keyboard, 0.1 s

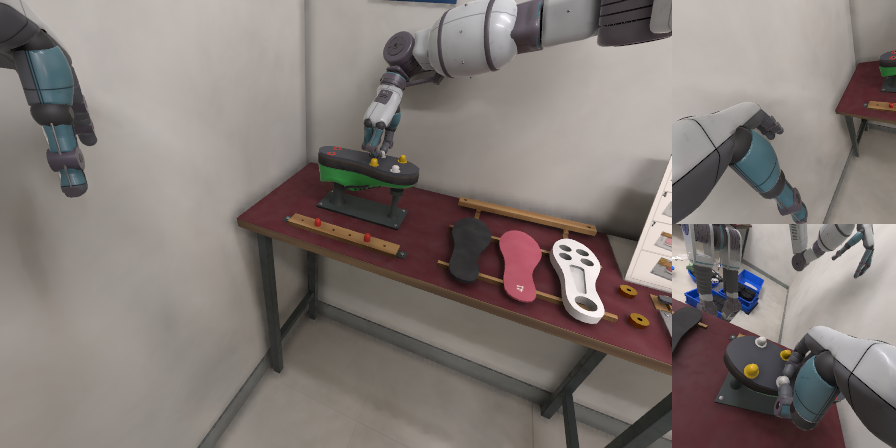R 126 341 798, 2 100 0, -60 1 -80, 3, tips 24 39 133, 27 71 135, 9 55 86. L -292 162 352, 0 100 0, 51 0 -86, 119, tips 21 13 152, 30 -130 154, 6 -130 154. Base. Camera 497, 2 58 82, 100 -4 0

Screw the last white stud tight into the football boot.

R> d1 r1 w1 e11 x3 middle 0 0 -1
